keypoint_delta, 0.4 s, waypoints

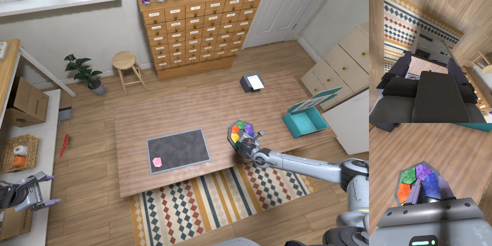R 397 831 288, 46 67 58, 79 -1 -61, 40. L -552 663 -9, 3 99 11, -52 -8 85, 94. Head -13 66. Camera 1757, 0 91 41, 100 0 0

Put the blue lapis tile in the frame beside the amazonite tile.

R501510501509499493492499505 L500500500500500500500500500
